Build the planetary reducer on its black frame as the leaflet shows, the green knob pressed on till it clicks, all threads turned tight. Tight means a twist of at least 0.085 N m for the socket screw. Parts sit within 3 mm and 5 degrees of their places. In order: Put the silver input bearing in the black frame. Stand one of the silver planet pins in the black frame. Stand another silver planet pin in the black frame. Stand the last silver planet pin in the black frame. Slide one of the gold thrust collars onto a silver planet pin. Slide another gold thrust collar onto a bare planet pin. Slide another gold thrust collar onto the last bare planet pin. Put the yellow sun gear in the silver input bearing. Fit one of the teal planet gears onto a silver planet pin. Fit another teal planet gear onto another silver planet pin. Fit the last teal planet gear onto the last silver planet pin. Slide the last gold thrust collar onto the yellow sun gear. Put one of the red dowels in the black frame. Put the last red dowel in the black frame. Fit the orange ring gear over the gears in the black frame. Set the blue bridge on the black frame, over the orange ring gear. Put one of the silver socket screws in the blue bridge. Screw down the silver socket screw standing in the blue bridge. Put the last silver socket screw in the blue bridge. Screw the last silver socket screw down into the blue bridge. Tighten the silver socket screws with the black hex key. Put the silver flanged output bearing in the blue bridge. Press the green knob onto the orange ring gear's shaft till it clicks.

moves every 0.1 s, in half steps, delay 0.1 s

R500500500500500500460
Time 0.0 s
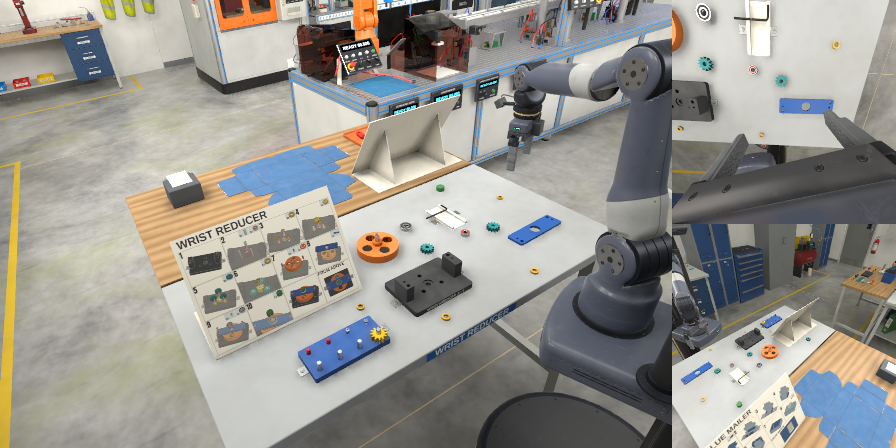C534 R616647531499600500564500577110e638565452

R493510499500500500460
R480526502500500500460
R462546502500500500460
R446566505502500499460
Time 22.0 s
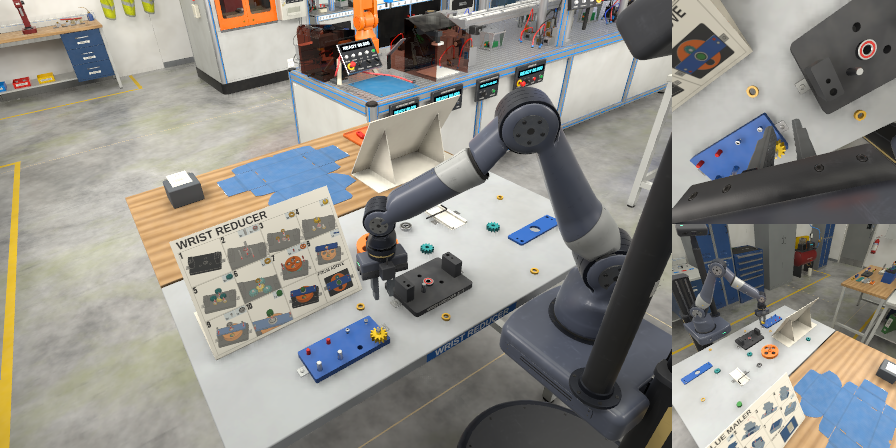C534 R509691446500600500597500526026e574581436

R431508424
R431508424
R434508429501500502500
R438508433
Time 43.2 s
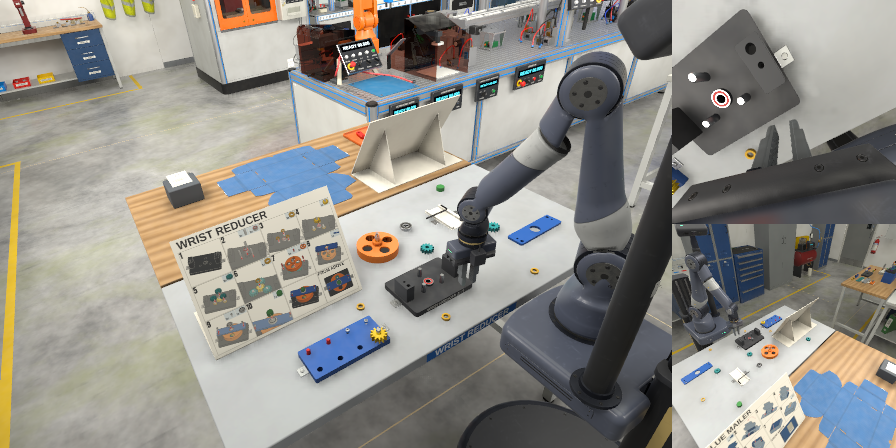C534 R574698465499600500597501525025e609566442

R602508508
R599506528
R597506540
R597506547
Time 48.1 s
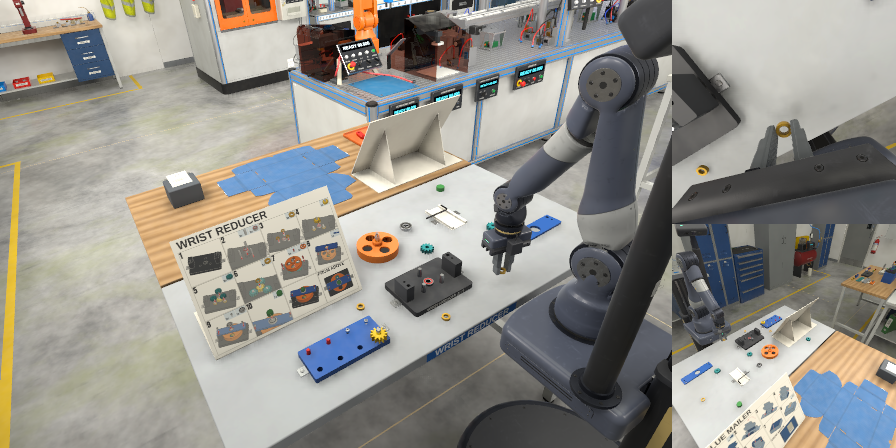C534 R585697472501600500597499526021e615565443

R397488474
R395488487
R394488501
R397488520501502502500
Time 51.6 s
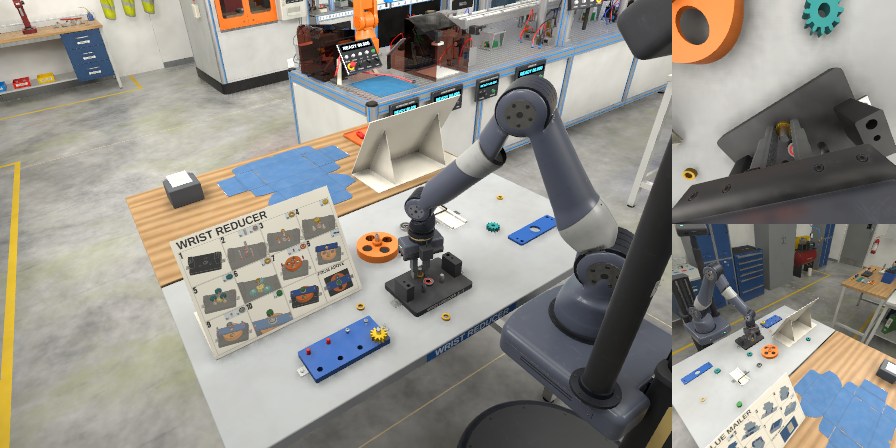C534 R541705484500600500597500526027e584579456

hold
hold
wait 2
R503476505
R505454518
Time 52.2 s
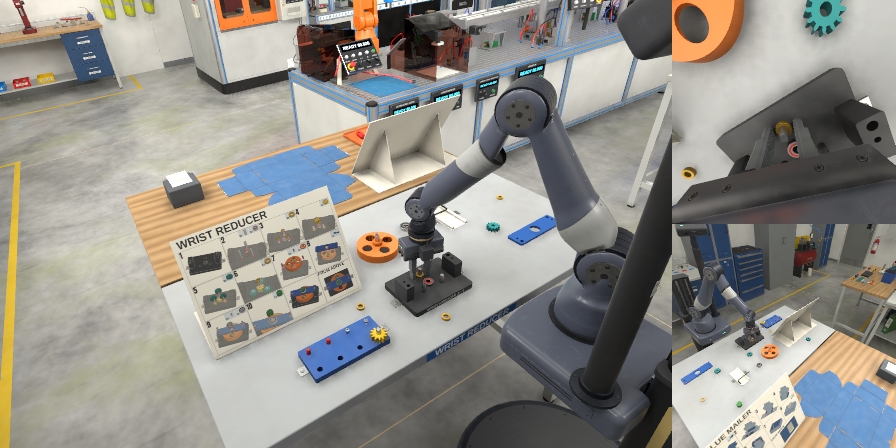C534 R541705484500600500596500526029e585578456

R512458551500498500500
R519476585500496500500
R526492602499494498500
R530498605500494500507
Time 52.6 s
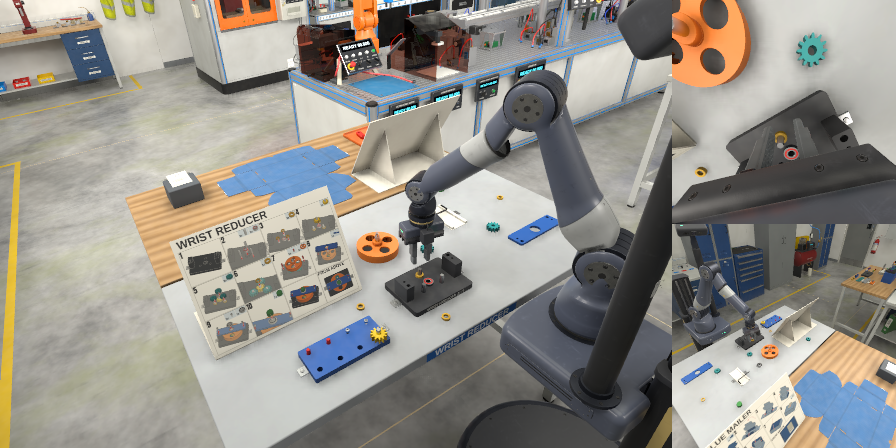C534 R544698500500600499596500529029e589578462

R536502603502494499500
R547504598502494499500
R558504594500494500500
R570502587500494500500
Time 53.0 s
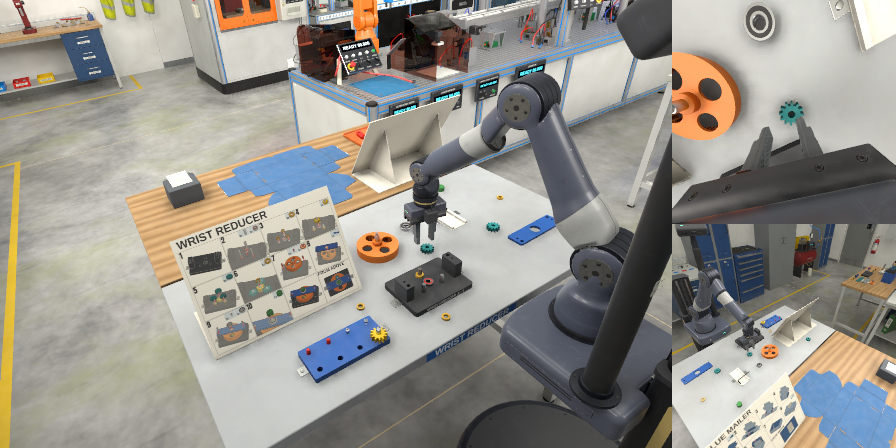C534 R552698520500600500594500533036e593583474

R578502580502494499500
R584502570502494499500
R586502565500494500500
R589502563500494500500
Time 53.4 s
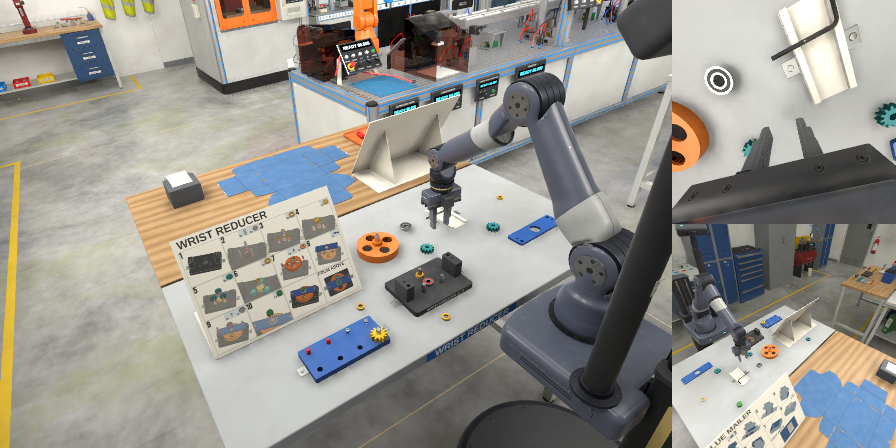C534 R569699537500600499593500537036e601585482

R590504565502494499500
R589504563502494499500
R589502563500494500500
R591502562500494500500
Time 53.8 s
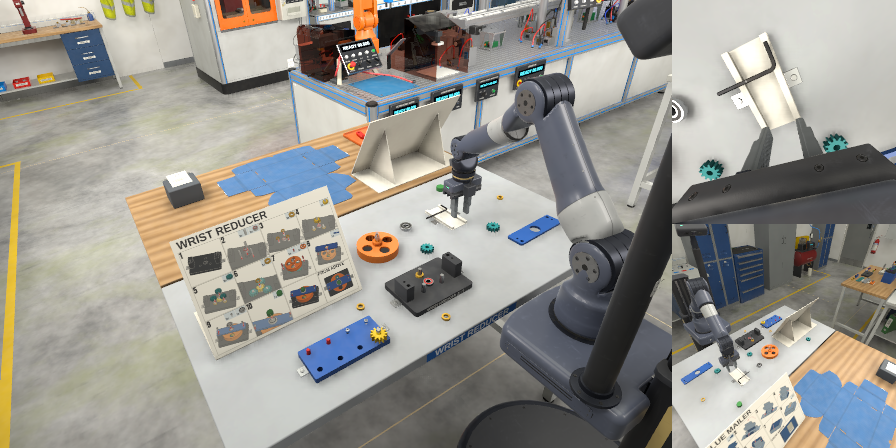C534 R588700552500600500591500542036e610589490

R589502563502494499500
R589504563502496499500
R589504563500496500500
R587502564500494500500
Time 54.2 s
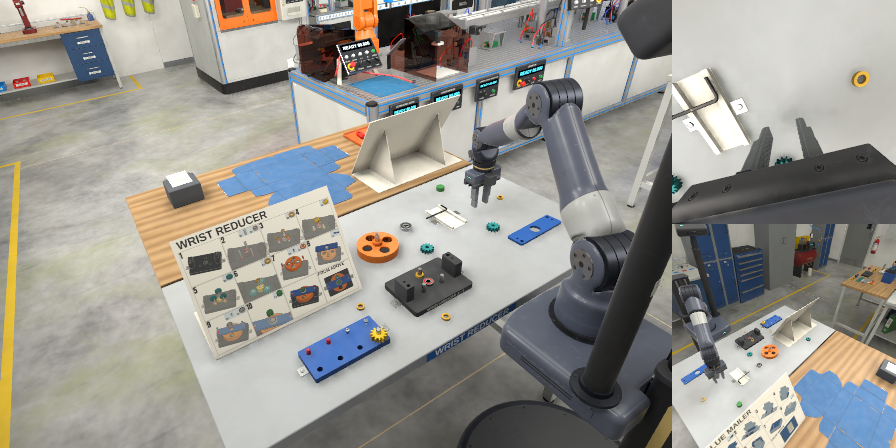C534 R610701568499600499589501546036e620596498

R585502560502494499500
R577502554502494499500
R559502541
R539500526
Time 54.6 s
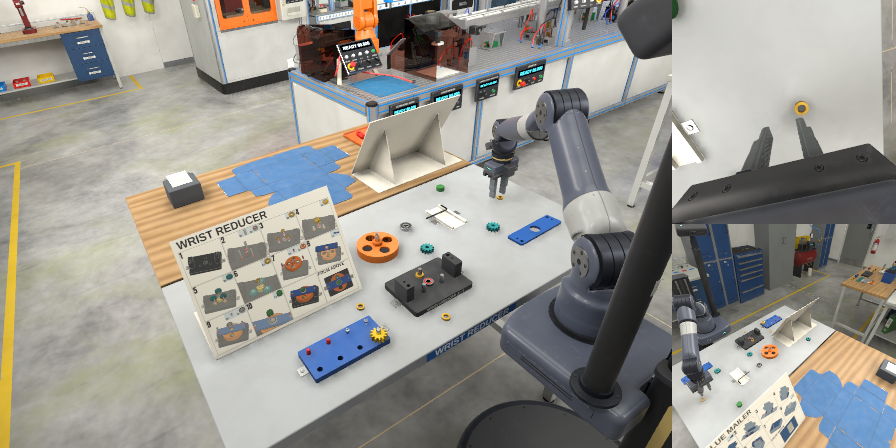C534 R625702580499600500587501550036e628604505

R520498512
hold
hold
hold
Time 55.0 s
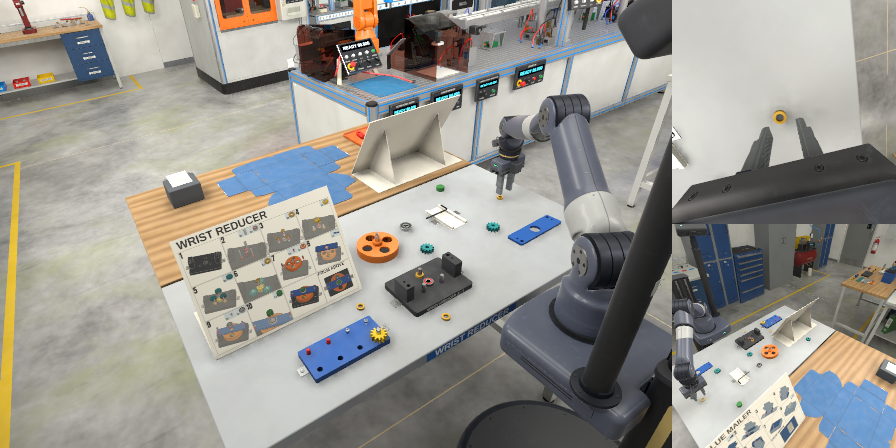C534 R629702582500600500587500550036e629606506

hold
R499498498
R496498497
hold
R499498498500498500500
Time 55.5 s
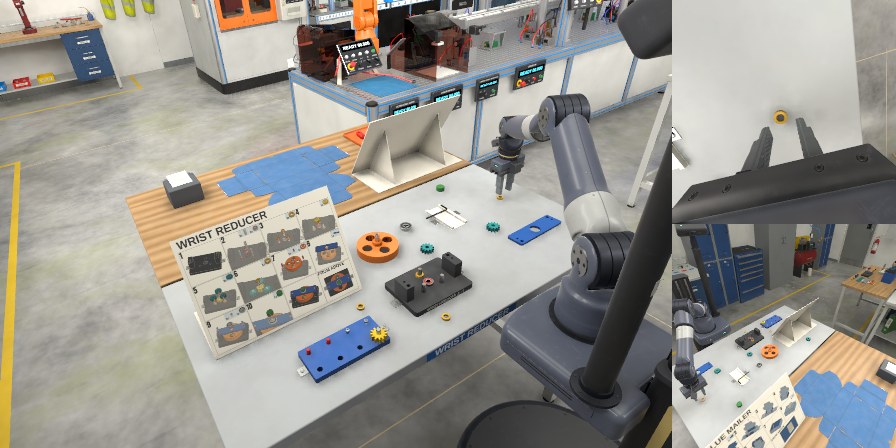C534 R629702582500600500587500549036e629606506

hold
hold
R501498497
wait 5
R495514503
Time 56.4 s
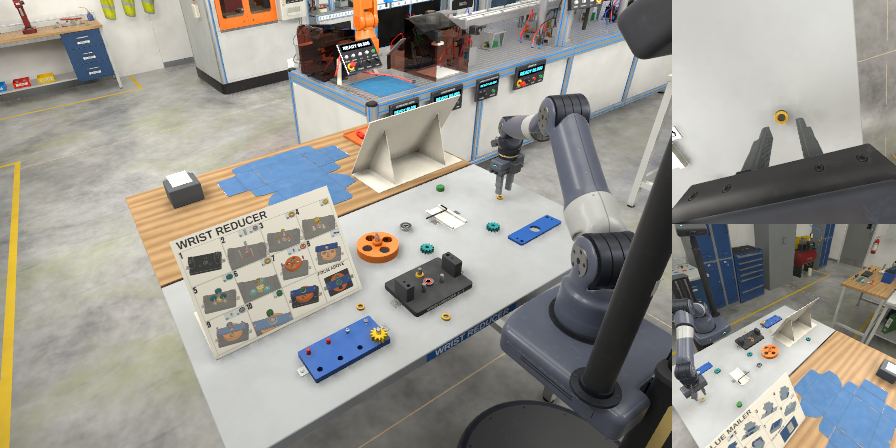C534 R629702582500600500586500550036e629606506

R491530505
R493532504
R498526501
R500514500
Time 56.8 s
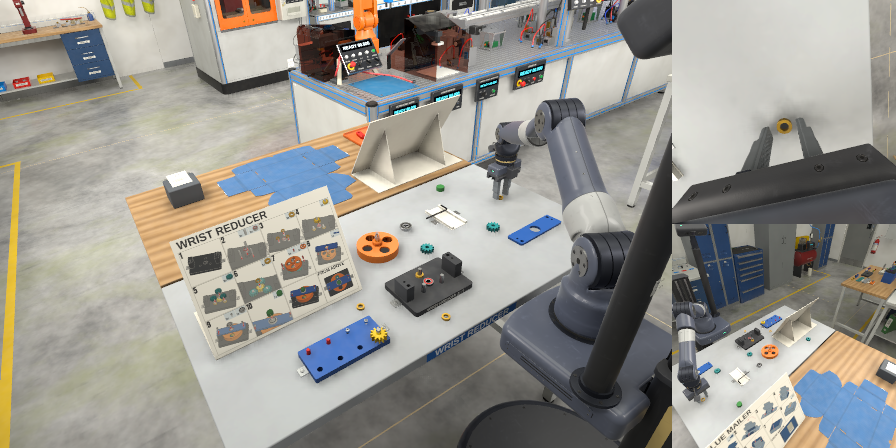C534 R627708583500600500586500550036e628610509

hold
hold
R501498497500500500464
hold
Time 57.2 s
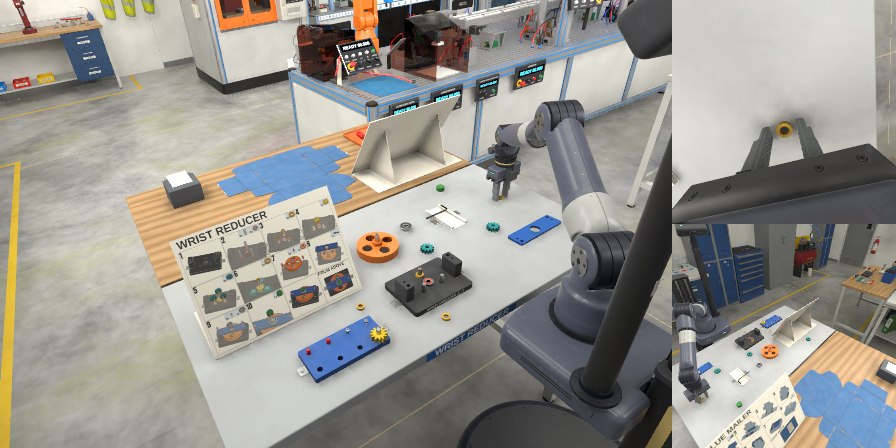C534 R627709583500600500586500550031e628610509

hold
hold
hold
hold
R496476493
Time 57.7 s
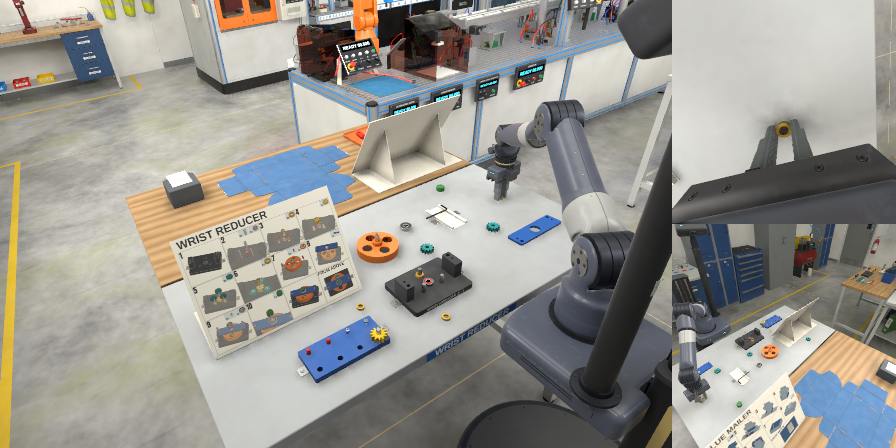C534 R627709583500600500586500550021e628610509

R490456482
R472454456502494499500
R452470428500490500500
R440478415500488500500
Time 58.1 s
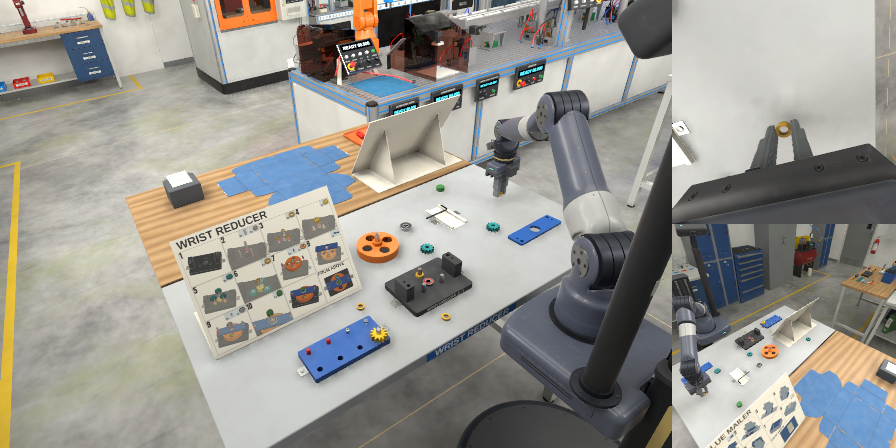C534 R621701574500600500584500554021e625599501

R440484412498488501500
R439484410498488501500
R440486412500488500500
R440486412500488500500
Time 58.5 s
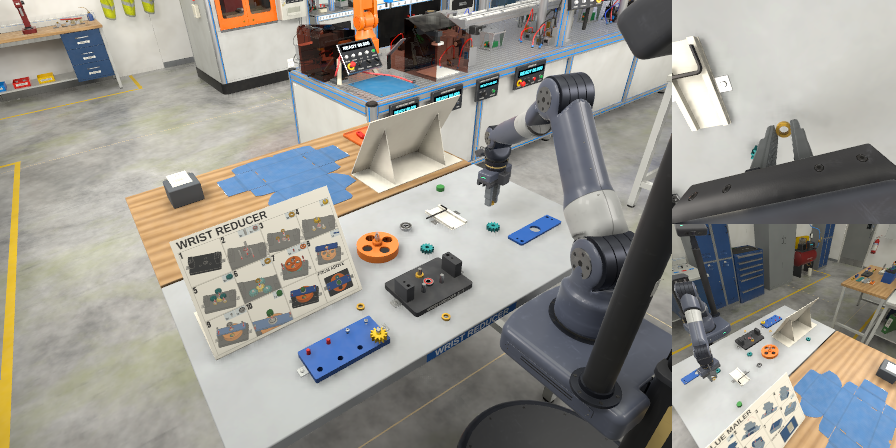C534 R608698555500600501579499561021e618586489

R440486412498486501500
R440486412498486501500
R440486412498488501500
R441486414500488500500
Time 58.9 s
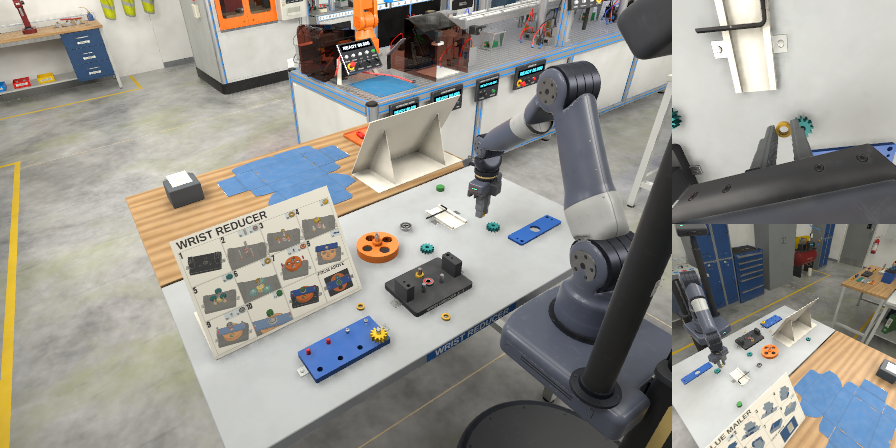C534 R595695535500600500573500569021e613578477

R440486412500488500500
R441488414498488501500
R441488414498488501500
R440486415498488501500
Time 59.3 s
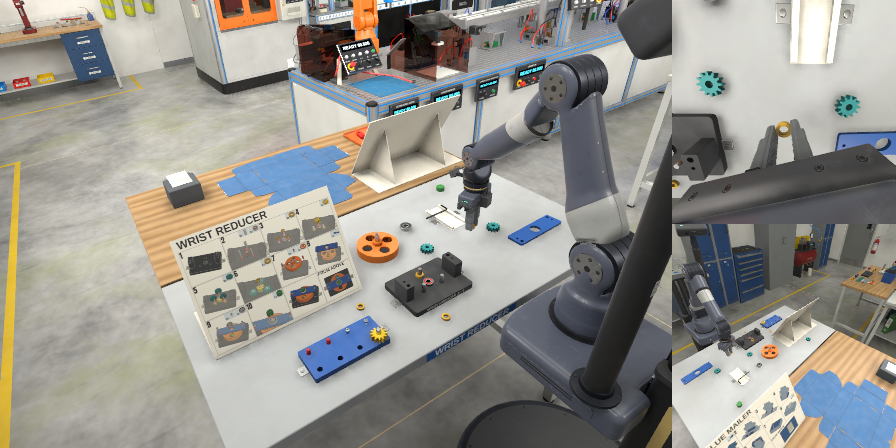C534 R582693516500600500566499575021e609572465

R439486413498488501500
R441488414498488501500
R441486414501488502500
R440486415501488502500
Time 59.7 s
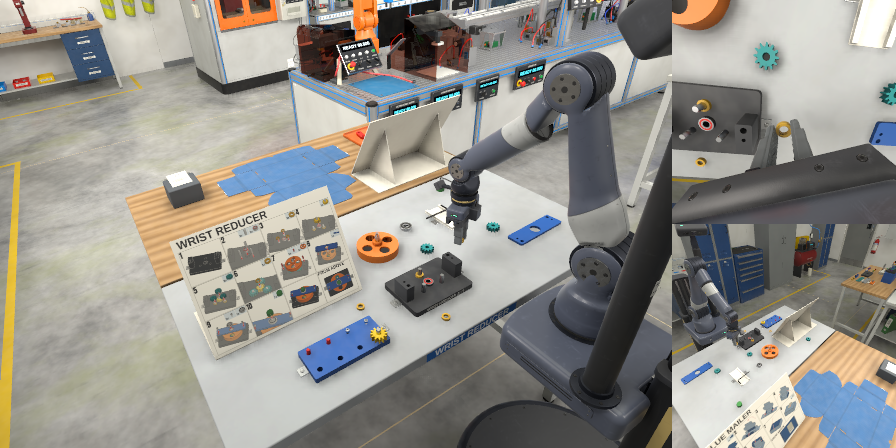C534 R568690497500600501559499581021e606569453

R440488415498488501500
R443492422498488501500
R450496429498490501500
R466510450498494501500
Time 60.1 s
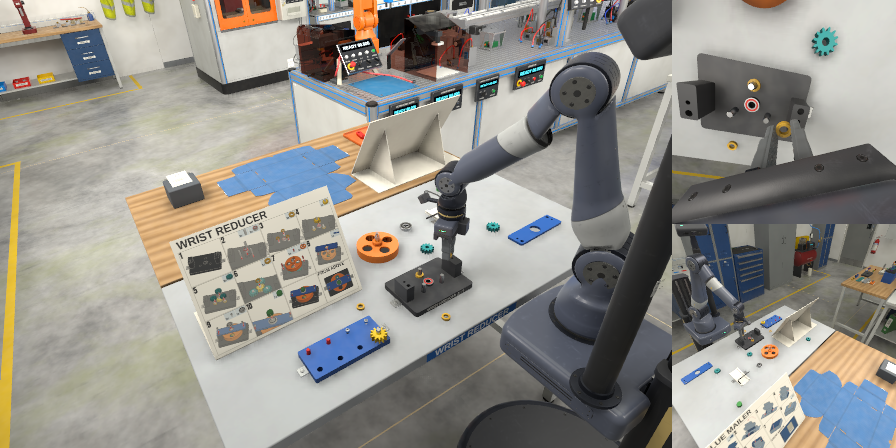C534 R556688479500600501551499586021e604568446

R484524475498496501500
R494520494
hold
R501498502
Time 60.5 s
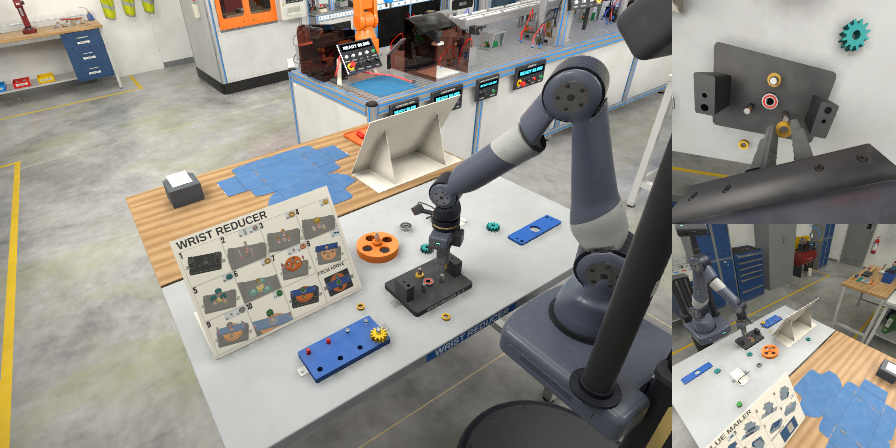C534 R554692475500600500550500587021e601569446

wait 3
R503500501
R504500503
hold
hold
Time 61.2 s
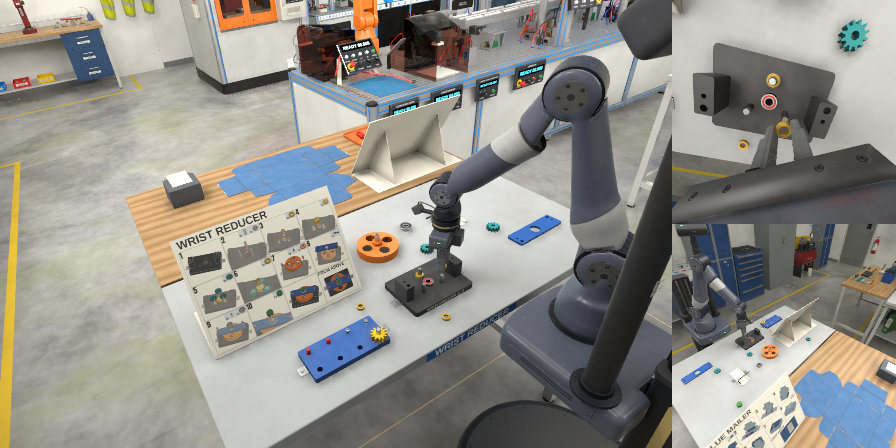C534 R554692476500600500550500587021e601569446

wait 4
R503518501
R503536501
R503536501
R503524501
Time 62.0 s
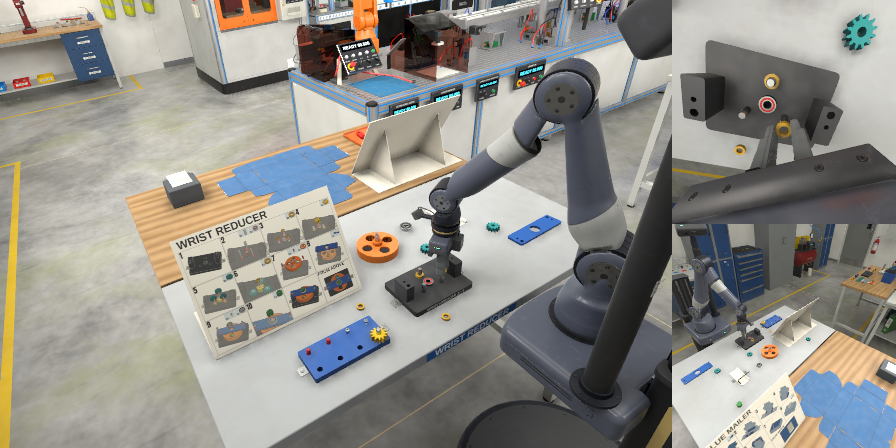C534 R554698476500600500550500587021e597571449

R503522501
R502526499
R502528499
R502526499
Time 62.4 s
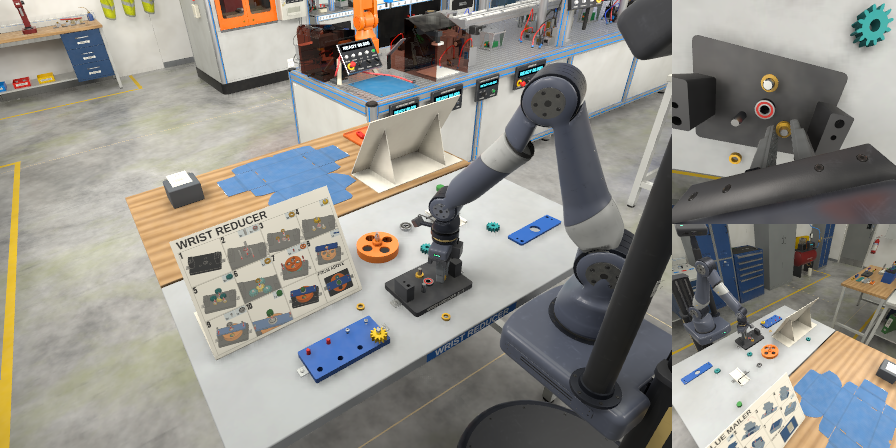C534 R554703476500600500550500587021e592573452

R502516499
hold
hold
R500502500500500500510
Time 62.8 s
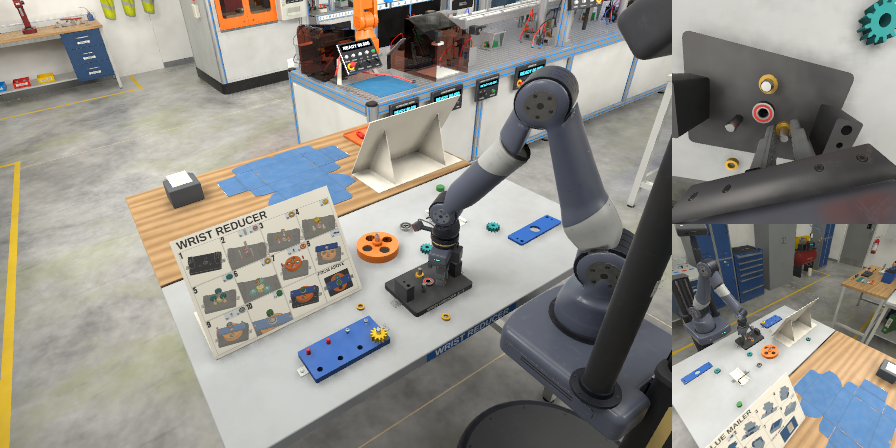C534 R554705476500600500550500587021e591574453

R500502500500500500508
hold
hold
hold
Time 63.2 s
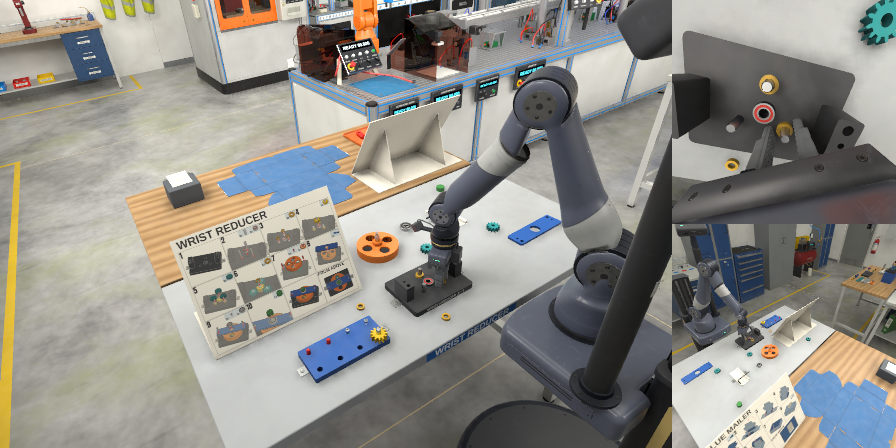C534 R554705476500600500550500587029e591574453

hold
R504480498500502500500
R510462490500504500500
R526462465500512500500
R540474439500522500500
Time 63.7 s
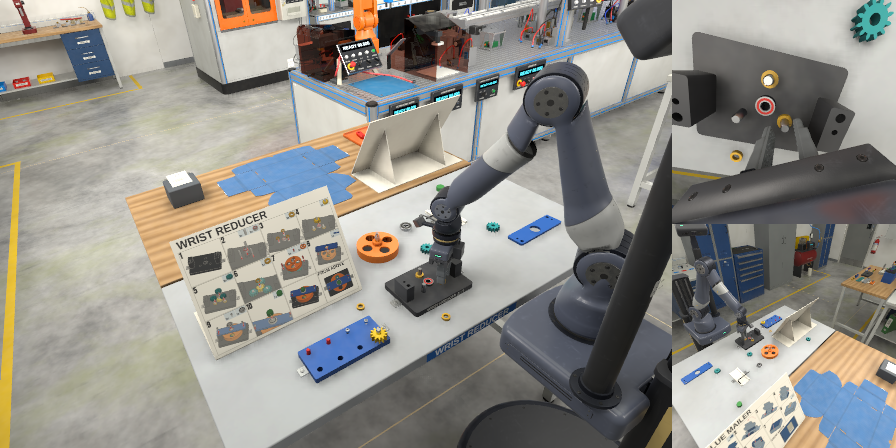C534 R557700472500600500554500584029e597570448

R541490425500530500500
R533504423500534500507
R509510429500534500500
R483510441498532501500
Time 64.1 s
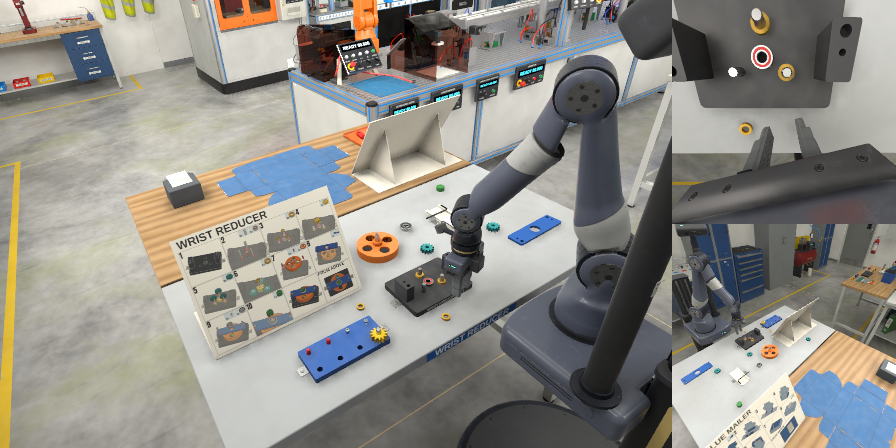C534 R563699456500600501573499569036e602567440

R462510452498532501500
R449510464500528500500
R453506476500520500500
R466504487498514501500
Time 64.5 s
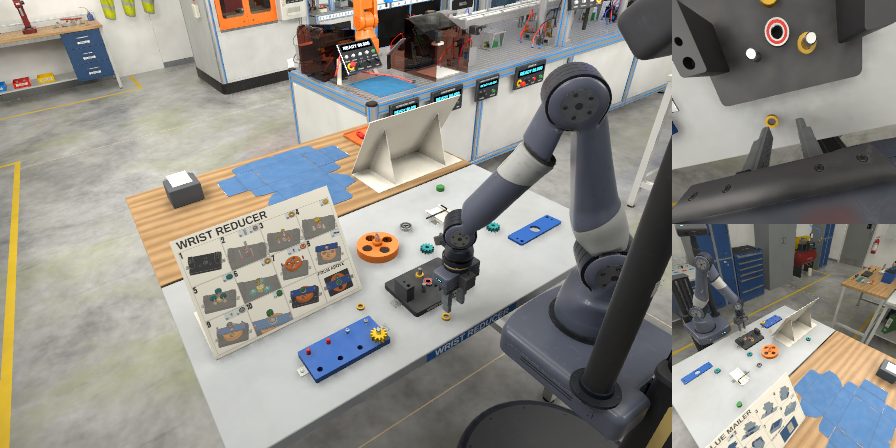C534 R553701448501600501585499553036e594570437

R482500496
hold
R502500499
R502500499
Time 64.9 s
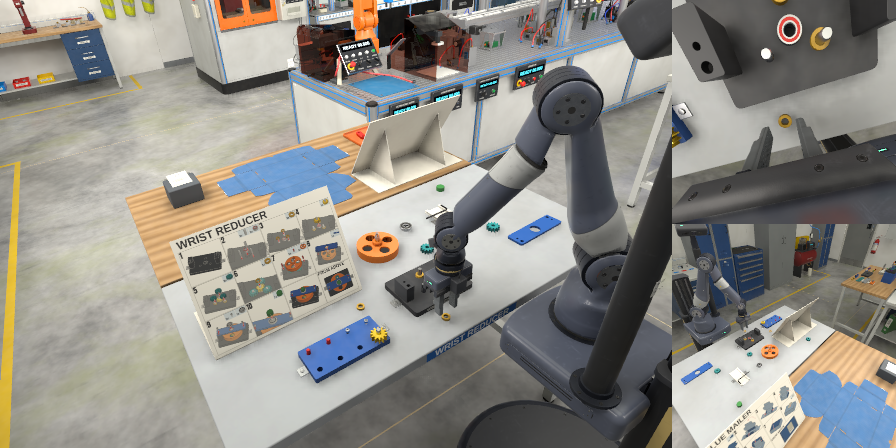C534 R551702447500600500587500550036e593570437

hold
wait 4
R503516501
R504532500
R504534500
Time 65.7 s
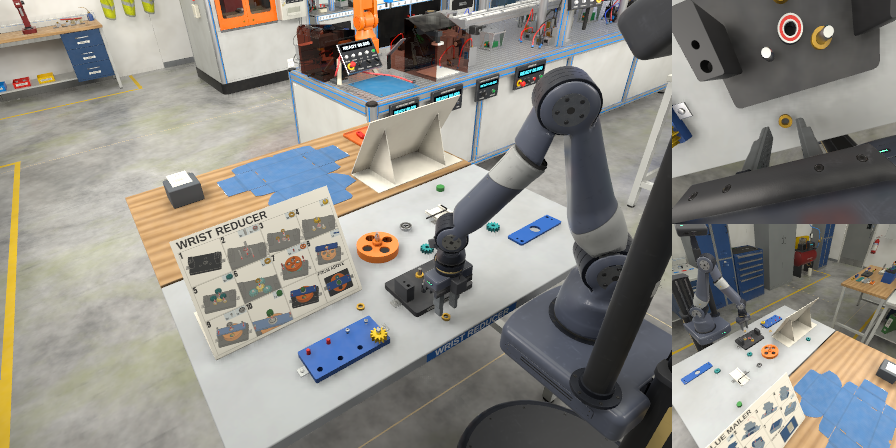C534 R551704447500600500586500550036e589572438

R504526500
R503514501
hold
hold
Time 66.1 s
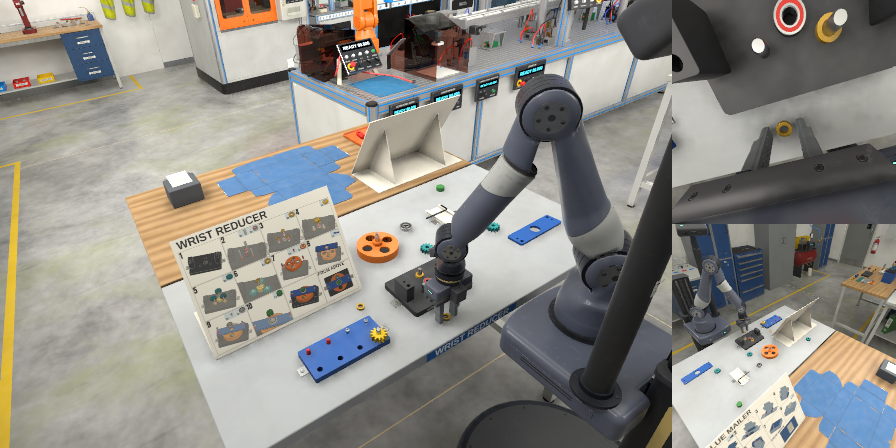C534 R551709447500600500587500550036e586574439

R503498501501500502464
hold
hold
hold
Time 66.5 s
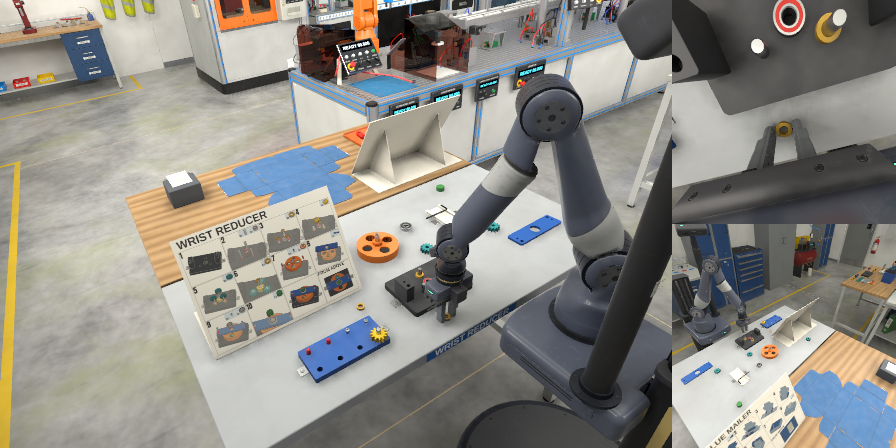C534 R551709447500600500587500550021e586574439

hold
hold
R504480503500502500500
R509460509500504500500
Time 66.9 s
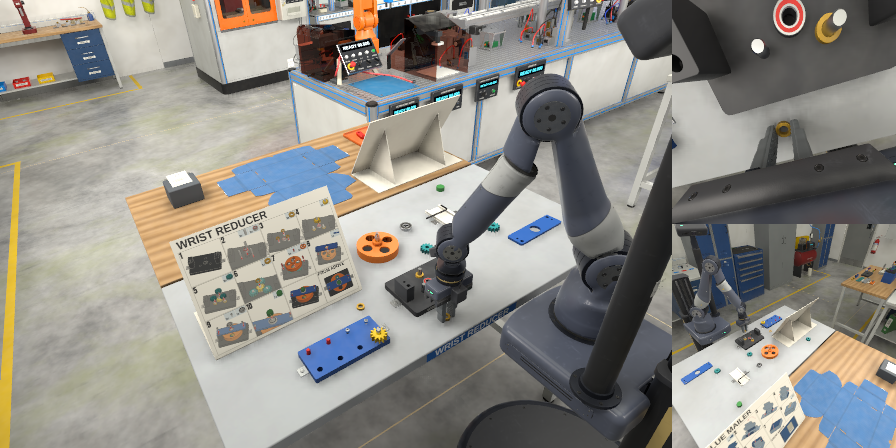C534 R551706447500600500587500549021e588573439

R529456528500514500500
R544462547500524500500
R535468556500530500500
R512474555499534498500
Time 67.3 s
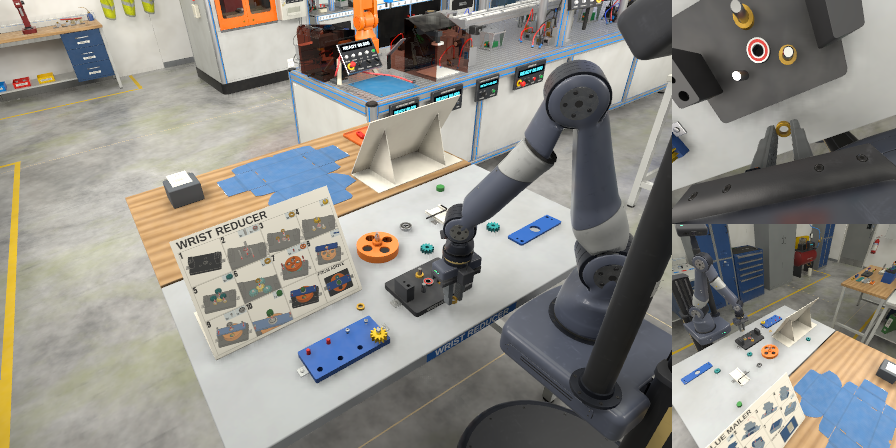C534 R558698457499600500595501532021e600568440

R481476549501534497500
R459476545502534499500
R442480536502530499500
R434482529501528502500
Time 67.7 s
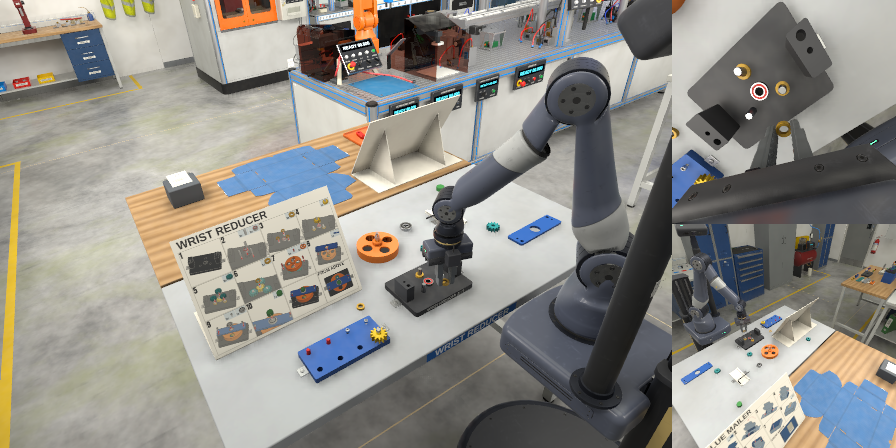C534 R550694465501600500599499511021e598569443

R444486519501520502500
R463490511501512502500
R482494505500506500500
hold
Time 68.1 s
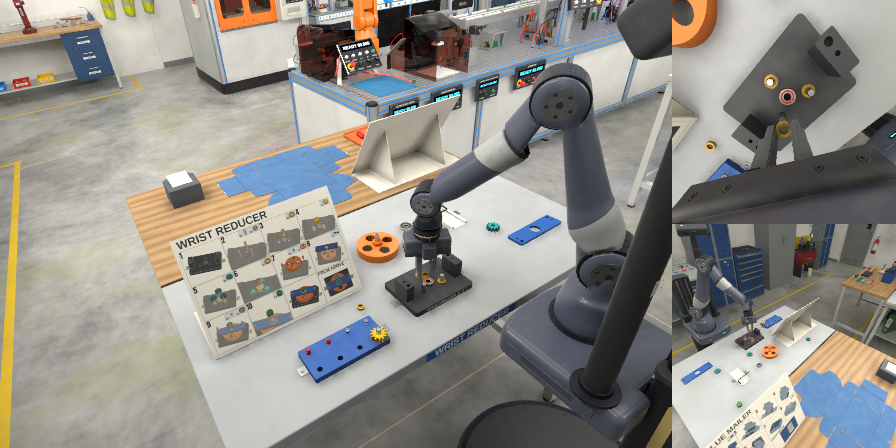C534 R541692468500600500600500500021e593571445

hold
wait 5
R502518499
R504534498
R502534499
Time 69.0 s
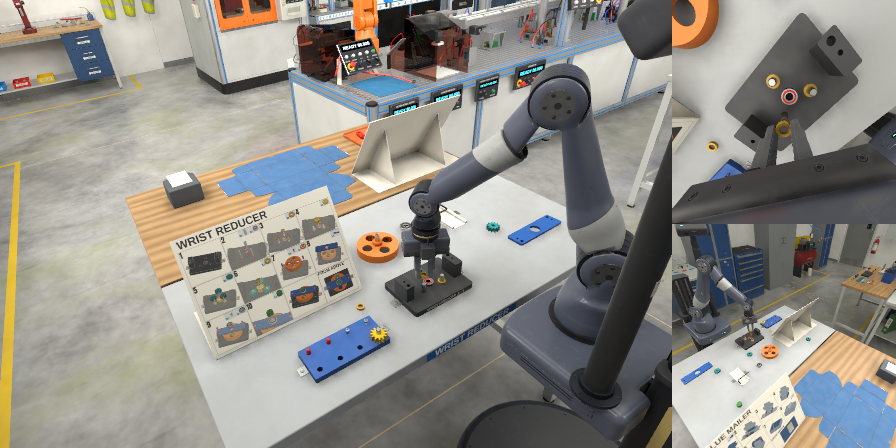C534 R541694468500600500600500500021e591572446

R502526499
R502524499
R502524499
R502526499
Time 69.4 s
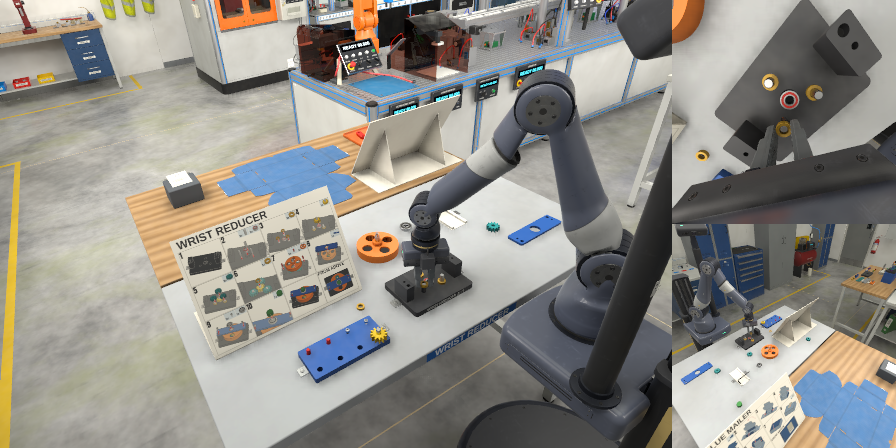C534 R541701468500600500600500500021e587575447

R501526502
R502516499
R502504499
hold
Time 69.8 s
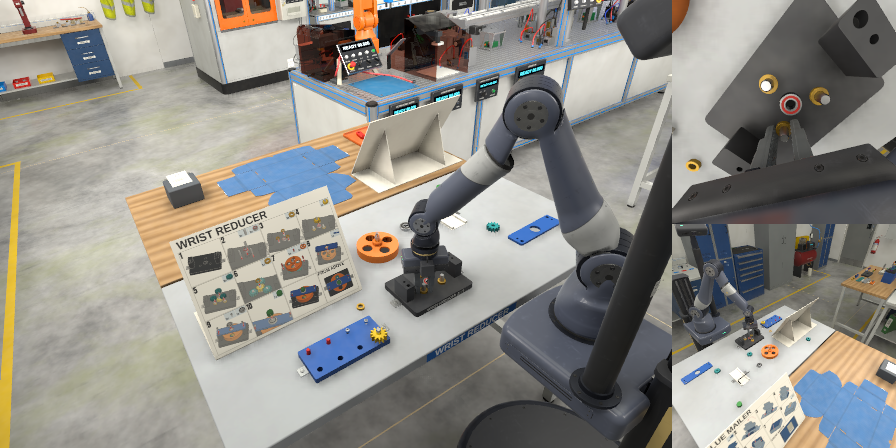C534 R541705468501600500600499500021e584576449

hold
R502500499498500501510
R502500499498500501508
hold
